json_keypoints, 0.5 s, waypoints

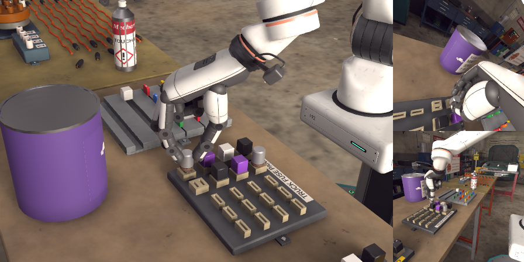R 648 110 56, 5 -2 -100, 80 -60 6, 13, tips 21 50 176, 34 82 177, 8 86 177, -15 61 79, -31 60 72. Base. Camera 1001 733 532, -43 -74 -52, -87 50 2
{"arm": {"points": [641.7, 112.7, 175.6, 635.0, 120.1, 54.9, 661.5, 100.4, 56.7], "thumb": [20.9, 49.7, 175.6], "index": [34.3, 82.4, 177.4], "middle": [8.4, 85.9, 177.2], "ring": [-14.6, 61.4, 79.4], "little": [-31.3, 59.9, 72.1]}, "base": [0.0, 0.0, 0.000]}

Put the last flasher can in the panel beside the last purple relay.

{"arm": {"points": [641.7, 112.6, 171.6, 640.2, 116.2, 51.3, 656.2, 104.2, 52.4], "thumb": [21.0, 48.7, 175.6], "index": [34.2, 83.5, 177.3], "middle": [8.5, 87.0, 177.2], "ring": [-15.0, 61.9, 79.0], "little": [-30.2, 58.8, 72.7]}, "base": [-0.5, 0.0, 0.000]}
